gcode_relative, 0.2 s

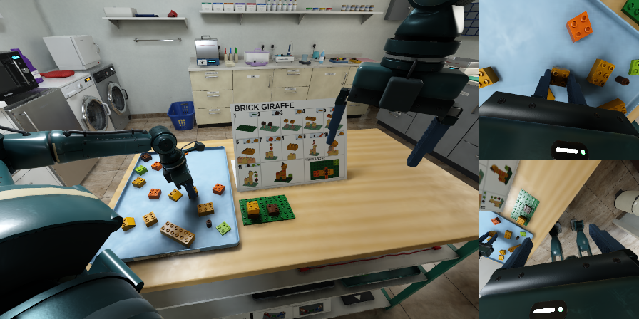R 444 7 315, 0 0 -100, 0 -100 0, 110. L 386 419 34, 18 -12 -98, -55 -83 0, 31. Base. Camera 103 48 483, 68 43 -59, 54 -84 0

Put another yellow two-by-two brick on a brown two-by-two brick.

T2 G91 G1 X7.7 Y-25.1 Z21.0 A-0.1 B-0.1 C-1.5 S1.0
